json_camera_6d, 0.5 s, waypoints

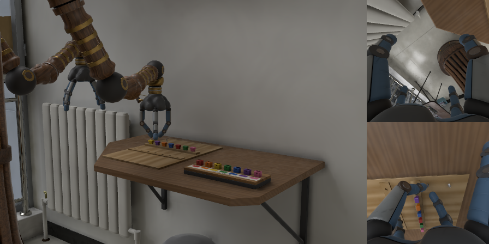R -123 52 1947, 0 99 17, 100 -1 6, 16, tips 0 -18 179, 146 0 158, 0 18 179, -140 0 163. L -455 -79 2001, 0 99 17, 88 8 -47, 195, tips 0 110 179, 110 0 179, 0 -110 179, -110 0 179. Camera 432, 0 -99 -17
{"right": {"position": [-0.123, 0.052, 1.947], "rotation": [-0.065, -0.169, 0.984, 0.998, -0.013, 0.064], "gripper": 0.016, "thumb": [0.000, -0.018, 0.179], "index": [0.146, 0.000, 0.158], "middle": [0.000, 0.018, 0.179], "ring": [-0.140, 0.000, 0.163]}, "left": {"position": [-0.455, -0.079, 2.001], "rotation": [0.476, -0.147, 0.867, 0.880, 0.080, -0.469], "gripper": 0.195, "thumb": [0.000, 0.110, 0.179], "index": [0.110, 0.000, 0.179], "middle": [0.000, -0.110, 0.179], "ring": [-0.110, 0.000, 0.179]}}

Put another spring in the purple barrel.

{"right": {"position": [-0.123, 0.078, 1.951], "rotation": [-0.074, -0.163, 0.984, 0.997, -0.014, 0.073], "gripper": 0.015, "thumb": [0.000, -0.016, 0.179], "index": [0.145, 0.000, 0.158], "middle": [0.000, 0.016, 0.179], "ring": [-0.146, 0.000, 0.157]}, "left": {"position": [-0.455, -0.080, 2.001], "rotation": [0.467, -0.148, 0.872, 0.884, 0.078, -0.460], "gripper": 0.195, "thumb": [0.000, 0.110, 0.179], "index": [0.110, 0.000, 0.179], "middle": [0.000, -0.110, 0.179], "ring": [-0.110, 0.000, 0.179]}}
